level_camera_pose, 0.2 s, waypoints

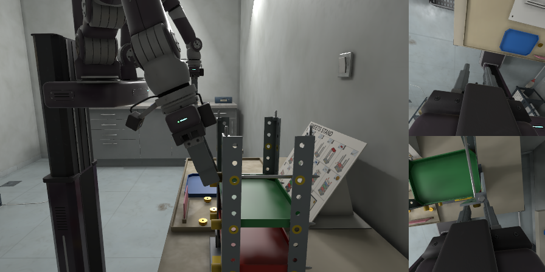R 7 158 452, 37 93 -1, -1 0 -100, 31. L -49 57 1372, 0 100 0, 0 0 -100, 34. Base. Camera 444, 0 20 98, 100 1 0
R502540363537593499499500400031 L488514593500600500500500400034 B500500500

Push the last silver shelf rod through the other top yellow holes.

R495537364538593499499499400026
